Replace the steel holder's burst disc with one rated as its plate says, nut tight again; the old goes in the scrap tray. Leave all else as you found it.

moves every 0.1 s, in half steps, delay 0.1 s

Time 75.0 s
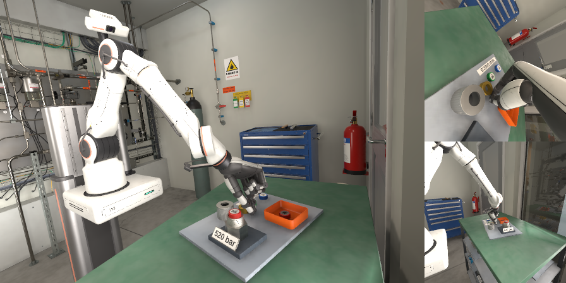C508 R523584417526594480562500578000t521560677i523577679m508562600r486557589l470556580e426447435

Rt500485501i499514501m500500502r500500501l500500501
R498494500t501475501i499523501m500500503r500500503
R498494502t500472500i498526500m500500503l500500502
R498490502t500481499i499517499m500500503r500500503l500500503
R496484499r500500503
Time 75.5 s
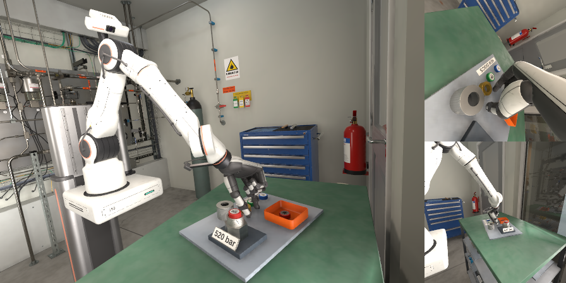C508 R523583417526594480562500578031t521531677i522603679m509562603r486557591l469556582e425447436

R496480499m500500502
R498478500500502500500l501500501
R498480500
R498480500
R498484500
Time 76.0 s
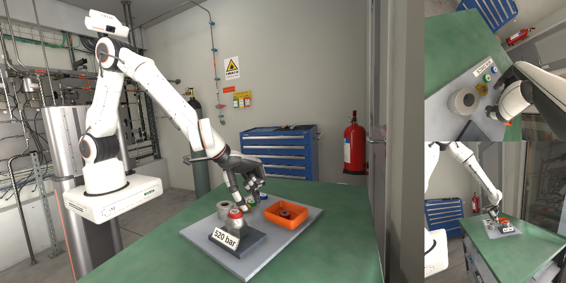C508 R523578417526594479563500578035t521527676i522606678m509562605r486557593l470556584e422445437

R498490500
R498496502
hold
hold
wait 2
R498496500500500502500
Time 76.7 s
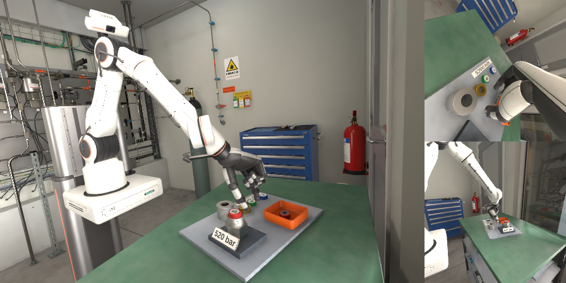C508 R523577417526594479563500578035t521527676i522606678m509562605r486557593l470556584e422444438

R498492500501502504500
R500488500503508509500
R500484502502514513500
R499484506502522513500
R499484508500532512500
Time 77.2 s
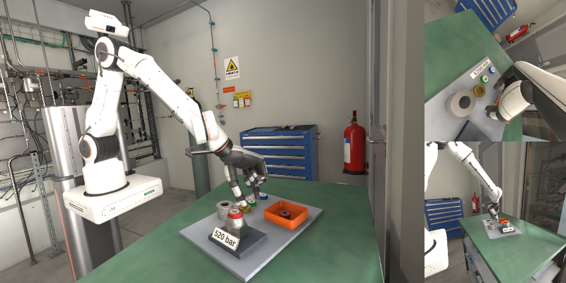C508 R523575418517596479568504573035t521527676i522606678m509562605r486557593l470556584e421444440

R497488508498536510500
R497490508497536508500
R494492509497536508500
R496492509495536505500
R497496508495534503500
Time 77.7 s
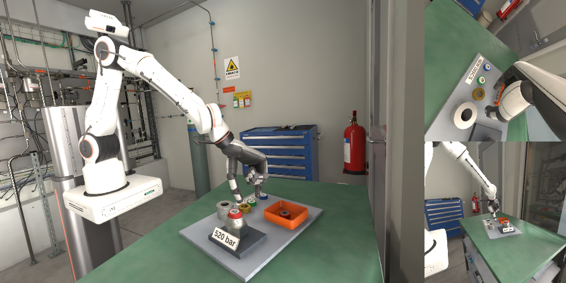C508 R521573419499597475588512546035t521527676i522606678m509562605r486557593l470556584e418441445

R497496506496528501500
R495498505496526501500
R495498505496526501500
R497498506496524501500
R497498504496522501500
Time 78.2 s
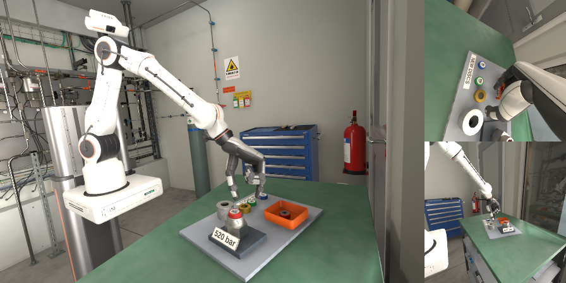C508 R521572421491596472597515521035t521527676i522606678m509562605r486557593l470556584e417440449

R497498506496522501500
R495498505494524501500
R495500505494526499500
R495500503494530499500
R495502503494532499500
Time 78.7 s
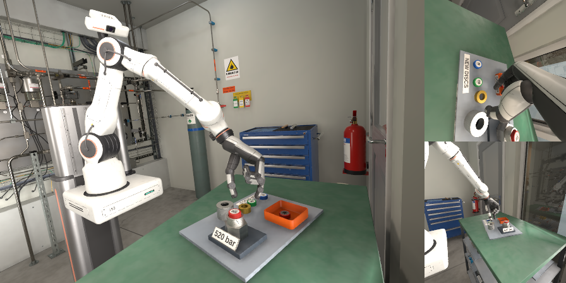C508 R520573422484594471599516497035t521527676i522606678m509562605r486557593l470556584e418440452

R495502505492534497500
R495504505492536497500
R495504505493536495500
R495508505492536490500
R493510505492534486500
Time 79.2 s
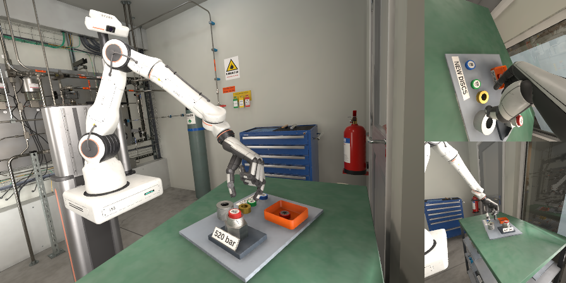C508 R519574424478594472593511464035t521527676i522606678m509562605r486557593l470556584e421442455

R493512503494524487500
R493512503496514489500
R494508501497506493500
R496502499497502495500
R496500499498500498500
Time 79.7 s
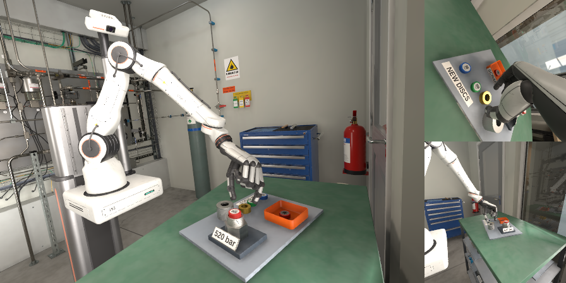C508 R518577424483594472586501449035t521527676i522606678m509562605r486557593l470556584e423442457

hold
hold
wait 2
R498510500t500505500i499495500
R498520498
R498526498t500505500i500494500
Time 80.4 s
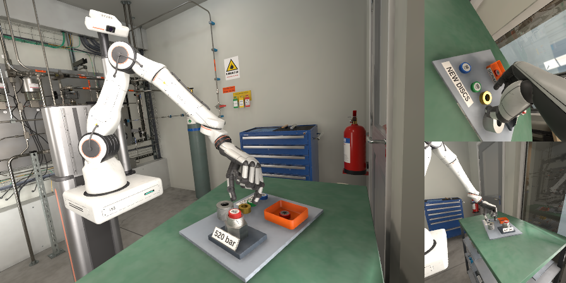C508 R518579424483594471586500449032t521530676i521604679m509562605r486557593l470556584e425443457

R498524500t500504500i500494499
R498518500t500503500i500494499
R498512500t500503500i500495500
Rt500503500
Rt500499500i500496500
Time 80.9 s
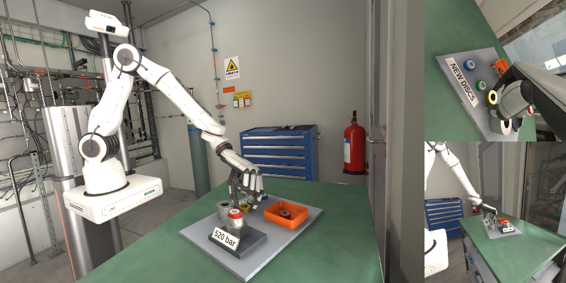C508 R518584424483594471586500449024t521535676i521597678m509562605r486557593l470556584e428445457

Rt500502499i500497499
Rt501507499i501492498m500500497r500501497l500500497
Rt501513498i501488497m500500495r500500496l501500496
R498492500r500500496
R498486500t501513497i501488497m500500495r500500496l501501496
R498478498502498502500m500500496r500500496
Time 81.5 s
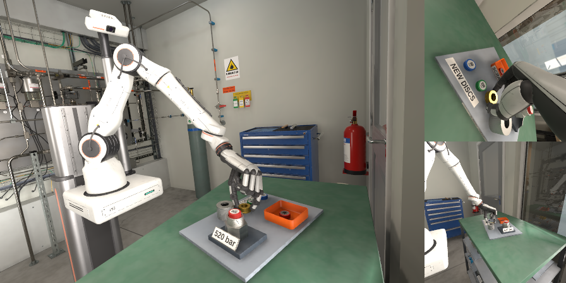C508 R518583424483594471586500449021t522536676i521595678m509562600r486557589l470556580e427444457

R497468495503496507500m500500496r500501496l501501497
R496450489506492511500m500500496r500501496l500501497
R493438481508484514500m500500496r500501496l500501497
R491436472506476511500m500500496r499501496l500501497
R487444467506472509500m500500496r499501497l500501497
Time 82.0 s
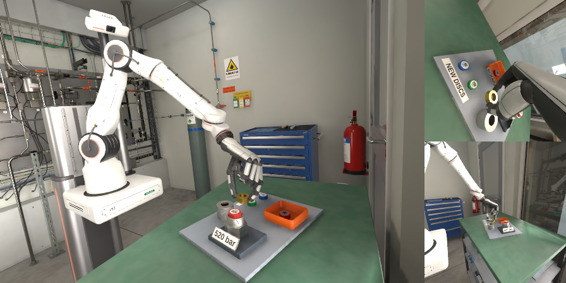C508 R517570420478594473591510461021t522536676i521595678m509562593r486558582l470558575e418440454

R486454465507470507500
R486460465507470505500t500512498m500502498r500502498l500501498
R486468467508472503500
R487474469506472501500
R487480471504474501500
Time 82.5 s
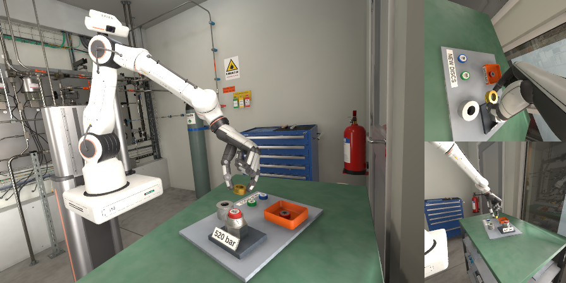C508 R515561413481594473598516485022t521536677i521595678m509564589r486560580l469559572e410437452

R487482471504476501500
R488484474504478499500
R488486474504478499500
R486486473504476499500
R487486471504474499500
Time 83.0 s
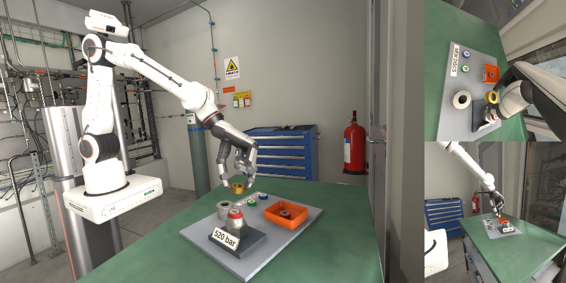C508 R512557404488595473598515511022t521536677i521595678m509564589r486560580l469559572e405436449

R487486471505474497500
R485488469505474497500
R484490467505470497500
R484492465503468494500
R484494463503466492500
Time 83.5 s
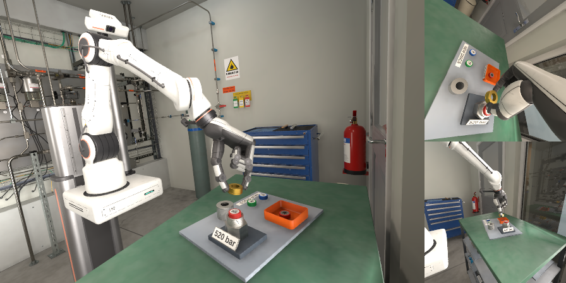C508 R509554396499597474592511538022t521536677i521595678m509564589r486560580l469559572e405437444

R483498460501466492500
R481502460500466490500
R482506466496468487500
R485510479496478487500
R490512488496490489500
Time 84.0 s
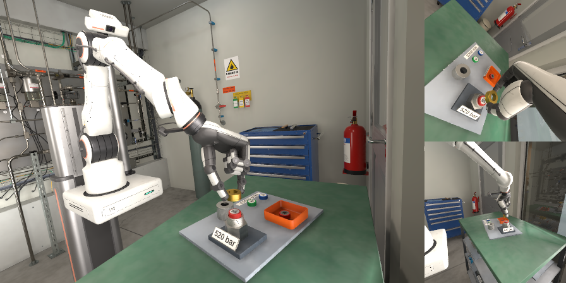C508 R506555387517595476578502562022t521536677i521595678m509564589r486560580l469559572e406439438

R495508495497496493500
R496504499
R498500502498500500500
hold
hold
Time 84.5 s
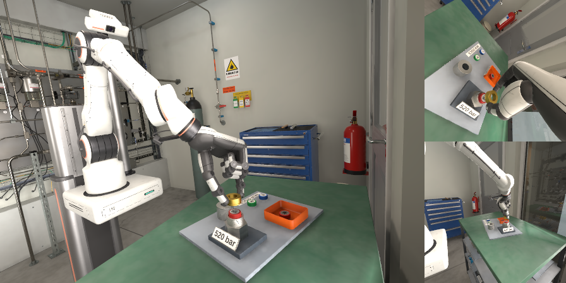C508 R506557386521594474577500564022t521536677i521595678m509564589r486560580l469559572e406439437

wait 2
R496506501
R496516501
R496526501
R498526500500500498500
R498520500
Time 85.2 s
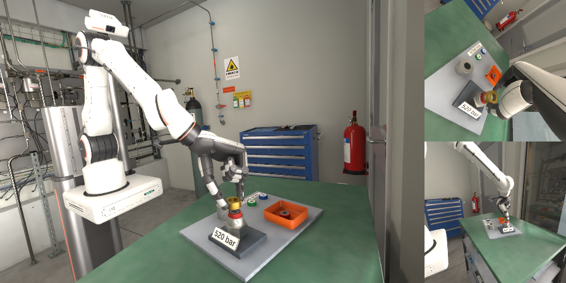C508 R506561386521594474577501564022t521536677i521595678m509564589r486560580l469559572e408440435

R498514500
R498508502
R498504502
hold
hold
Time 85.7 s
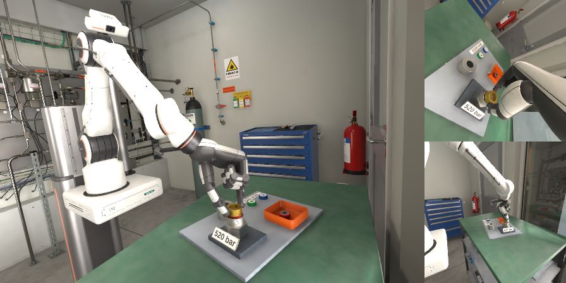C508 R506565386521594474577500564022t521536677i521595678m509564589r486560580l469559572e409440434

Rt500509498i502491498
R498498500t500503499i501497499
R498496500t500499500i500501500
R498492500t500499500
R498482500t500498500i499502500
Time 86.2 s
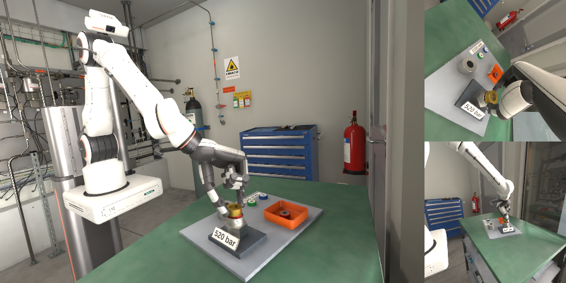C508 R506565386521594474577500564024t521535676i521596678m509564589r486560580l469559572e409440435

R497472504t500498500i500502500
R496468513502496502500t500495500i500506500m500499502r500499502l500499502
R495472530505488507500t500490500i500511500m500499508r500496504
R494484544510482512500t501488500i500513500m500497511r500498508l500499506
R492498557511478516500m500498510r500499506l502496506
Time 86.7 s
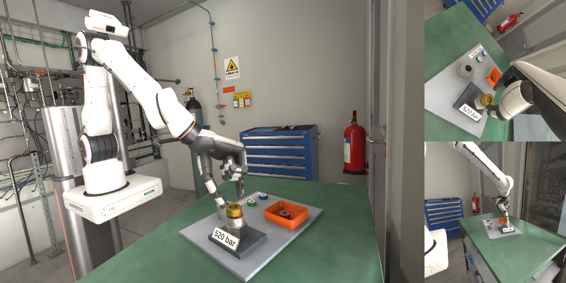C508 R505558390520595478573501568036t520527677i521606678m509563595r486557583l469558574e407439437

R491510563513474519500m500500507r500500505l501498508
R493514564513474517500t500499500m500501505r500500503
R492522566515474517500r500500503l500501504
R493526564513474517500r500500503l501500502
R492532557514476515500r500500503
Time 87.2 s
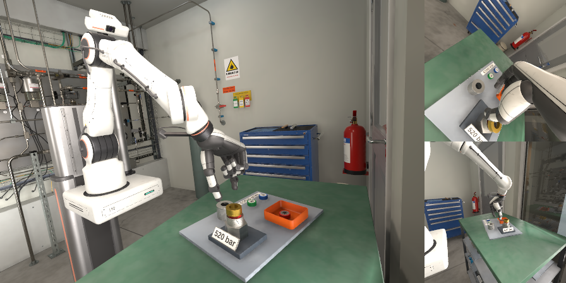C508 R503562408508599492555502583045t521521677i521612678m509562605r486557591l469556583e414442435

R493534550512480512500r500500503l501499501
R496530532508488510500
R497522518505494505500
R497514508
hold
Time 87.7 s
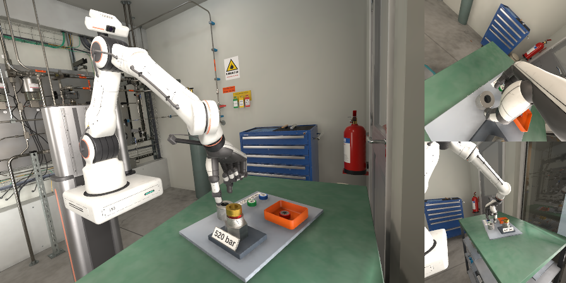C508 R501570418500600500543500590045t521521677i521612678m509562605r486557594l470555585e421445433

R498500502
hold
hold
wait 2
R496516499t500506500i500495500
R494532499
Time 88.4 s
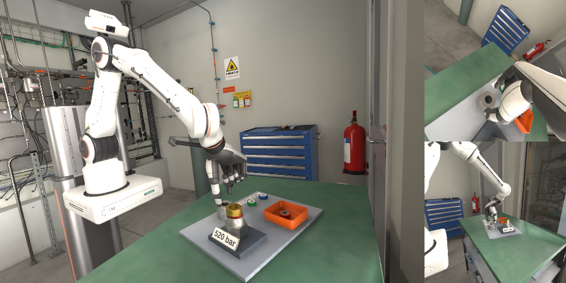C508 R501571418500600500544500590043t521522677i521611678m509562605r486557594l470555585e422446432

R494538499i500495500
R496534499t500504500i500495500
R498526500t500504500i500495500
R498514500t500499500i500495500
R498506502t500499500i500495500
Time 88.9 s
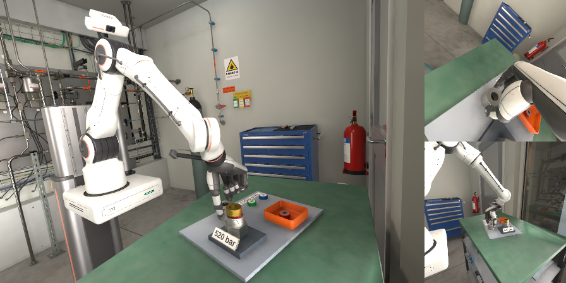C508 R501580418500600500544500590034t521527677i521604678m509562605r486557594l470555585e425449430

Rt501505499r500500499
Rt501515498i502488498m500500496r500500496l500501497
Rt502523496i503480495m500499495l501500496
Rt502523496i503479495r500500496l501501496
R498492500t501524495i502477494m500500495r500500496l501501496
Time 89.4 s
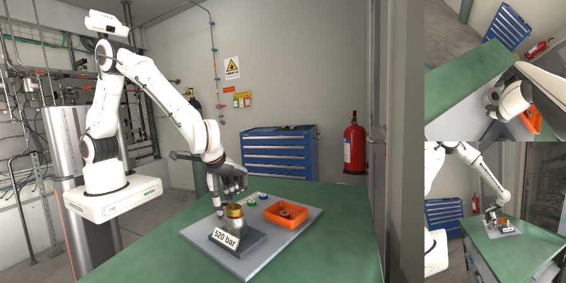C508 R501580418500600500544500590031t522529676i522601678m509561601r486557590l470556581e425449430

R498486500i502478495m500500495r500500496
R498474498500498500500r499501496l500501497
R497462495t502524495m500500496r499501496l500501497
R501440482500496500500m500500496r500501496l500501497
R504422468500492500500
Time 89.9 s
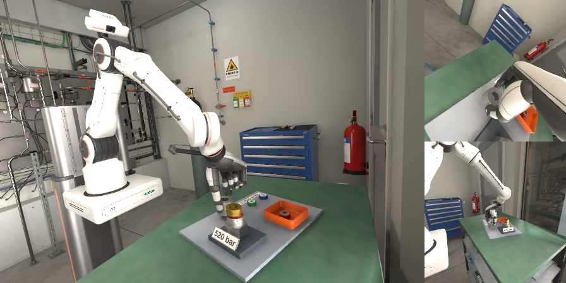C508 R501572416500600500542500591031t521529676i521601678m509562593r486558583l470558576e422447431

R507416448500488500500m500501496r500501497l500501497
R508420432500486502500
R510430419500482502500
R514440409500480502500m500502499r499502499l500501499
R513466413500480502500
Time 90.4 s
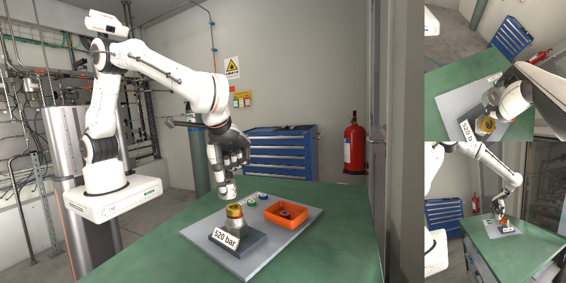C508 R504553398501600500528500596032t521529676i521601678m509563589r486559580l469559573e424450425

R512486423500482502500
R507506450500490502500
R502514476498496502500r500501499
R499512494
R498504500498498500500
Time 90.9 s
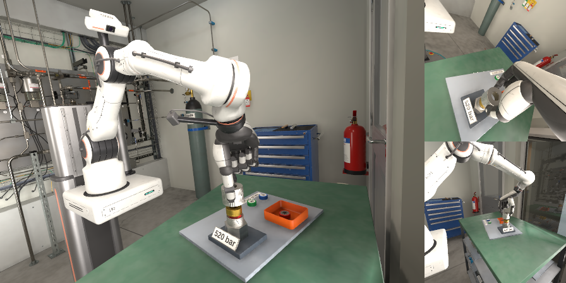C508 R506554386500600500519500598032t521529676i521601678m509564589r486561579l469560572e430458417

R498500500
R498498500
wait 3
R498498502
R498504502
R498508502
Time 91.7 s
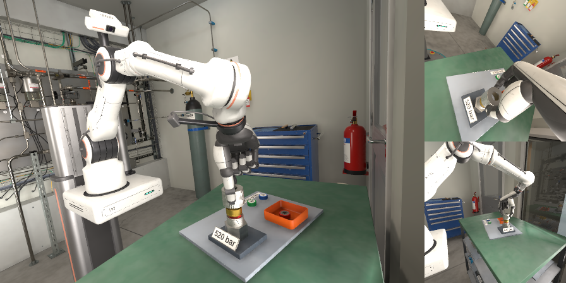C508 R506555386500600500518500598032t521529676i521601678m509564589r486561579l469560572e431459417

R498508500
R498506500
R498508500
R498508502
R498508502
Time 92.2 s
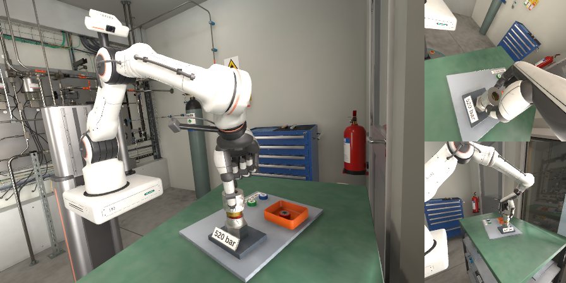C508 R506558386500600500518500598032t521529676i521601678m509564589r486561579l469560572e431459416

R498506502
R498508502
R498508500
R498508500
R498506500
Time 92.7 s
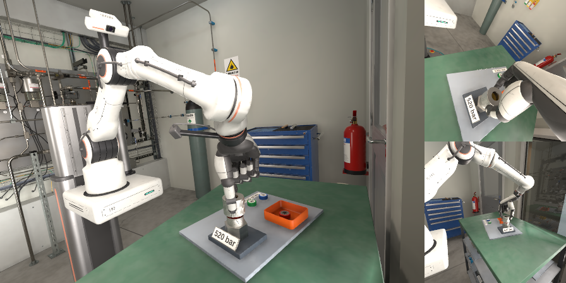C508 R506561386500600500518500598032t521529676i521601678m509564589r486561579l469560572e432460416

R498506502
R498506502
R498508502
R498506500
R498504500
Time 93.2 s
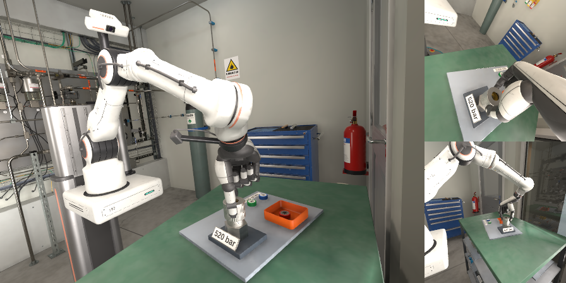C508 R506564386500600500518500598032t521529676i521601678m509564589r486561579l469560572e432461415

hold
hold
R498498502500508500500
R498498502500518500500
R498498502500534500500
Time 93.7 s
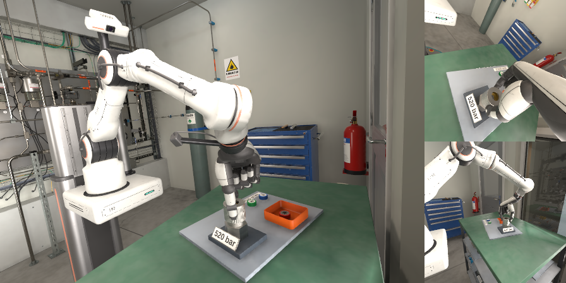C508 R506565386500600500522500597033t521529676i521601678m509564589r486561579l469560572e431460416

R498498502500552498500t504524495
R498500502500574498500
R498498502500592498500
R498498502498600498500
R498498502498598498500
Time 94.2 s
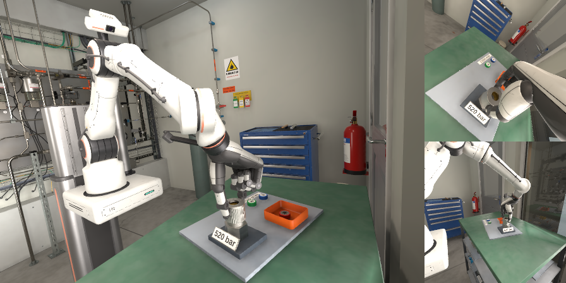C508 R507565386499600501577500564032t521529677i521601678m509564589r486561579l469560572e418447424

R497498504498592498500
R497498504498588498500
R497498504496574497500
R497498504496560497500
R497500504498550500500
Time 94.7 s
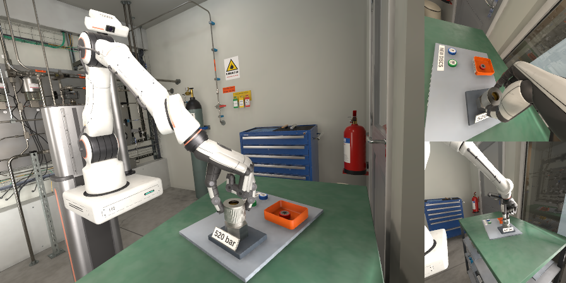C508 R507565385500600501599501490032t521529676i521601678m509564589r486561579l469560572e408439438

R498500502498542500500
R500498502498534500500
R499498504498528500500
R497500504498524500500
R498500502498520500500
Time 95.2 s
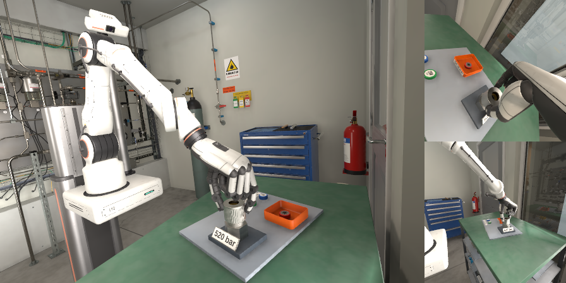C508 R507565385500600501590500456032t521529676i521602678m509564589r486561579l469560572e406438442

R500498502498518500500
R500498502500516502500
R500498502500516500500
R498498502498518500500
R498498502498520500500
